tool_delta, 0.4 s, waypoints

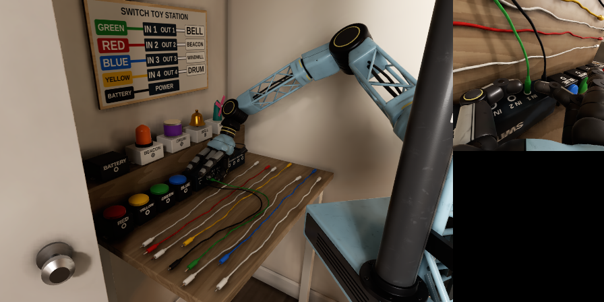R -55 493 1002, -32 84 -45, -48 -55 -68, 20, tips 0 -23 158, 30 115 164, 0 20 160, -30 115 165. Base. Camera 528, 0 35 94, 100 0 0

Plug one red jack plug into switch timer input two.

R503501493501500500503t500499500i500509493m500502500r500510492 B500500500
